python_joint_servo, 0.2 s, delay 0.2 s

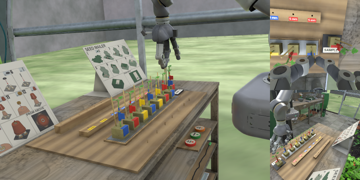R joints -3 41 -45 87 12 68 13, 618 -301 181, 7 -10 -99, 17 -98 11, 0, tips 0 -13 176, 30 105 170, 0 10 178, -30 105 171. Torso joints 813. Camera -17 679 381, 62 -74 -26, -78 -62 -8
arm.servo_j([-0.058, 0.715, -0.788, 1.526, 0.206, 1.182, 0.233])
arm.gripper.move(0.000)
arm.move_thumb(0.000, -0.013, 0.176)
arm.move_index(0.030, 0.105, 0.170)
arm.move_middle(0.000, 0.010, 0.178)
arm.move_ring(-0.030, 0.105, 0.171)
torso.move(0.813)

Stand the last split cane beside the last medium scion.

arm.servo_j([-0.056, 0.718, -0.784, 1.532, 0.214, 1.170, 0.233])
arm.move_thumb(0.000, -0.009, 0.174)
arm.move_index(0.030, 0.106, 0.170)
arm.move_middle(0.000, 0.003, 0.176)
arm.move_ring(-0.030, 0.106, 0.171)
